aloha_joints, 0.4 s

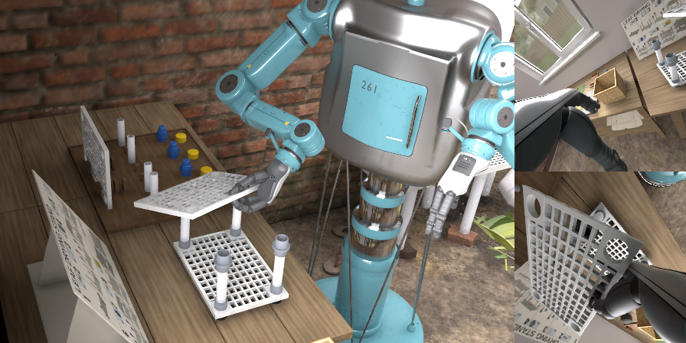R joints 46 29 -77 113 -8 -93 -78, 503 -164 220, 92 -38 0, 8 18 -98, 0, tips 18 38 124, 21 51 124, 4 55 125. L joints 20 43 -6 144 37 -107 38, 387 272 310, 0 0 -100, -100 0 0, 96, tips 15 12 123, 21 -106 124, 4 -106 125. Torso joints 357. Base. Camera 1481 524 1037, -71 -46 -53, -58 81 7
[0.350, 0.744, -0.109, 2.507, 0.654, -1.862, 0.668, 1.00, 0.015, 0.012, 0.123, 0.021, -0.106, 0.124, 0.004, -0.106, 0.125, 0.807, 0.506, -1.345, 1.970, -0.136, -1.631, -1.364, 0.00, 0.018, 0.038, 0.124, 0.021, 0.051, 0.124, 0.004, 0.055, 0.125, 0.357, 0.000, 0.000, 0.000]

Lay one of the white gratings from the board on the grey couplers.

[0.349, 0.745, -0.109, 2.508, 0.654, -1.862, 0.668, 1.00, 0.015, 0.012, 0.123, 0.021, -0.106, 0.124, 0.004, -0.106, 0.125, 0.759, 0.638, -1.269, 2.152, -0.190, -1.513, -1.210, 0.00, 0.011, 0.051, 0.119, 0.021, 0.046, 0.122, 0.005, 0.048, 0.122, 0.357, 0.000, 0.000, 0.000]
